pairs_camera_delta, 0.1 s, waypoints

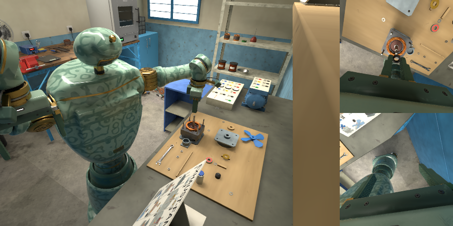R -333 72 442, -3 83 56, -72 37 -59, 110. L 118 -20 841, -3 83 56, -27 53 -80, 19. Base. Camera 633, 3 -83 -56

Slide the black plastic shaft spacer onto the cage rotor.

R: position x=+1 y=+0 z=-1 | L: position x=-1 y=+19 z=+13 rotation rx=+0.4 ry=+0.0 rz=+0.0 grip=-5 | base forward=+0 left=+0 turn_left=+0.0
